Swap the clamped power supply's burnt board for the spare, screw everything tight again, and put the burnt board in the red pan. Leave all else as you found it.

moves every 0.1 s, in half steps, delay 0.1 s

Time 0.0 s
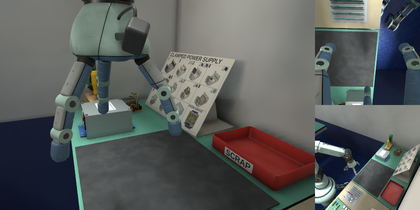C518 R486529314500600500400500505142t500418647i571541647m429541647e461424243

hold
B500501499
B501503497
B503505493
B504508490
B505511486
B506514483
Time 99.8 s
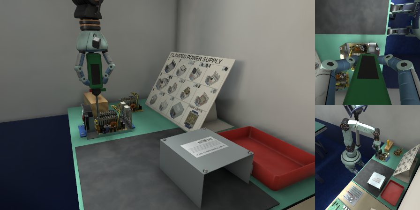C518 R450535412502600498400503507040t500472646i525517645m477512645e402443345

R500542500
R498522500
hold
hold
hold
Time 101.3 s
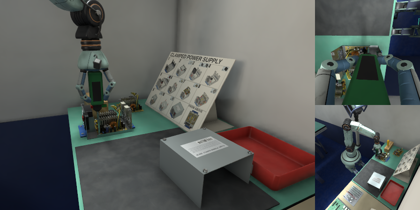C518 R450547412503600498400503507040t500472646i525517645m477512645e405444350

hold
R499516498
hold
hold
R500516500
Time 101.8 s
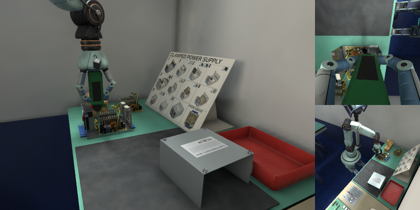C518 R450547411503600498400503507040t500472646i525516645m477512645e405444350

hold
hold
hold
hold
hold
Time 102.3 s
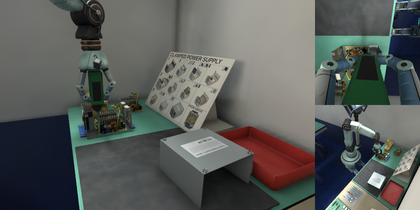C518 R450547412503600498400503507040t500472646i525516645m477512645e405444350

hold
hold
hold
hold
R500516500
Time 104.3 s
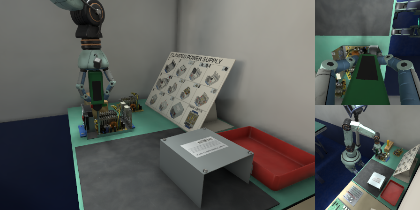C518 R450547412503600498400503507040t500472646i525516645m477512645e405444350

R498510500
hold
hold
hold
hold
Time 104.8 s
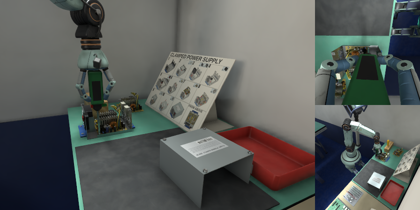C518 R450547412503600498400503507040t500472646i525516645m477512645e405444349

hold
hold
hold
hold
hold
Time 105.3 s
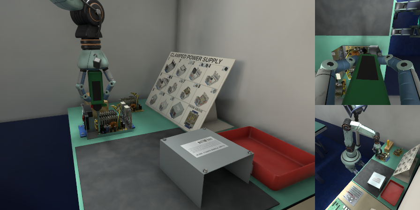C518 R450547412503600498400503507040t500472646i525516645m477512645e405444349

hold
hold
hold
R500512500
hold
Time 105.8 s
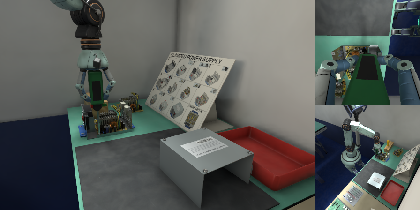C518 R450547412503600498400503507040t500472646i525516645m477512645e405444349

hold
hold
hold
hold
hold
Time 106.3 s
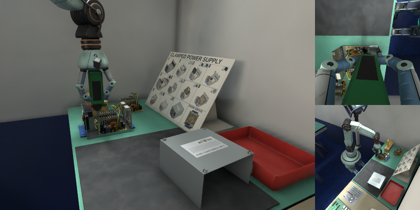C518 R450547412503600498400503507040t500472646i525516645m477512645e405444350

R500504500
R500498500
R502496500
R500494500
R500488500
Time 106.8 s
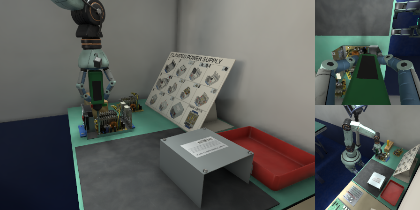C518 R450546412503600498400503507040t500472646i525516645m477512645e405444349

R502484500
R515480497
R531478499
R548482507
R557490518
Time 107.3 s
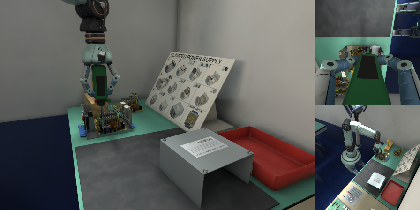C518 R455542412503600498400503507040t500472646i525517645m477512645e405444349

R559498528
R554504533
R541506534
R526508531
R512504517
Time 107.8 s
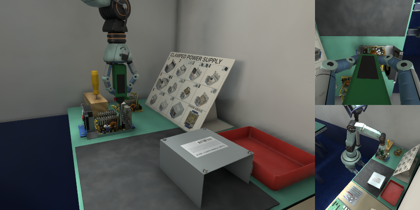C518 R469542420502600498400502507040t500472646i525517645m477512645e414448359

hold
hold
hold
R500506500
R498512500
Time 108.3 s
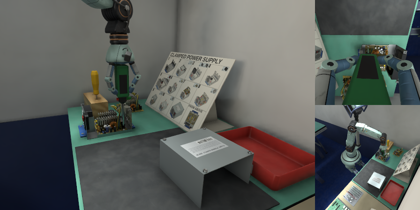C518 R470543421503600498400503507040t500472646i525517645m477512645e415449361

R498514500
R500512500
R500512498
R500512498
R500512500
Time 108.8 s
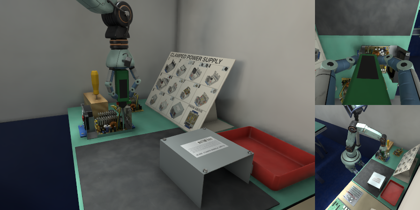C518 R469547421503600498400503507040t500472646i525517645m477512645e416450362

R500514500
R500516500
R500518500
hold
hold
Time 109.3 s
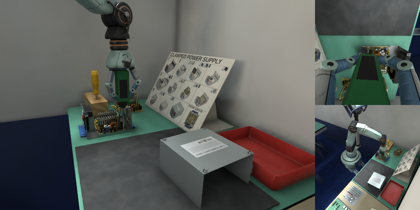C518 R470547421503600498400503507040t500472646i525516645m477512644e416450362

hold
hold
hold
hold
hold
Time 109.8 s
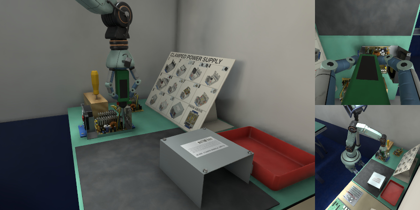C518 R470547421503600498400503508040t500472646i525516645m477511644e416450362

hold
R498518500
hold
hold
hold
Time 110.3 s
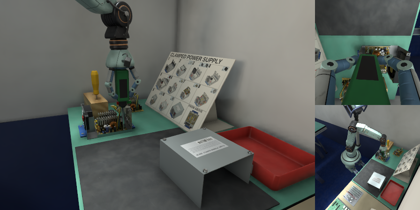C518 R469547421503600498400503508040t500472646i525516645m477511644e416450362

R500518500
hold
hold
R500518500
hold
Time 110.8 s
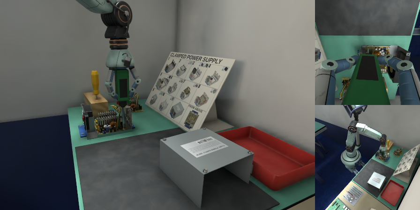C518 R470547421503600498400503508040t500472646i525516645m477511644e416450362

R498518500
R498516500
hold
hold
hold
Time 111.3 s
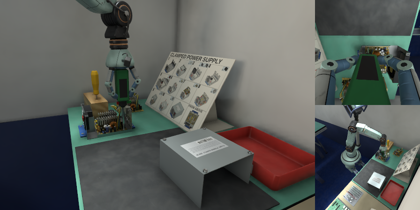C518 R469547421503600498400503508040t500472646i525516645m477511644e416450362

hold
R500514500
hold
hold
R500506500
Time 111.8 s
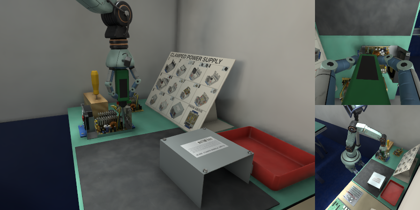C518 R469547421503600498400503508040t500472646i525516645m477511644e416450362

R500500502
R500498502
R500494500
R500486500
R500476500
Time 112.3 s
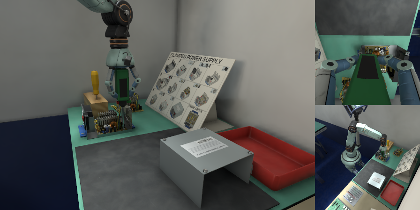C518 R469546421503600498400503507040t500472646i525517645m477512645e416450362

R500458500
R500438500
R500428500
R499428504
R491436519
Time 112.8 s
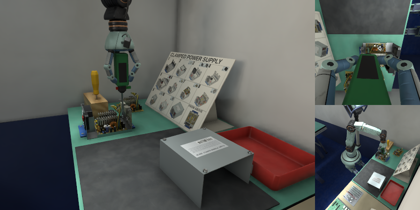C518 R469531421503600498400503507040t500472646i525517645m477512645e413448359

R481446537500498500500
R472470557
R466490572500498500500
R463500578500496500500
R463500579
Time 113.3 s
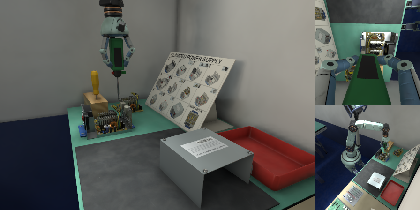C518 R463522435503600498400503506040t500472646i525517645m477512645e413449363

R463500578
R463500579502498500500
R461500577501496502500
R461498577501496502500
R463500578500496500500
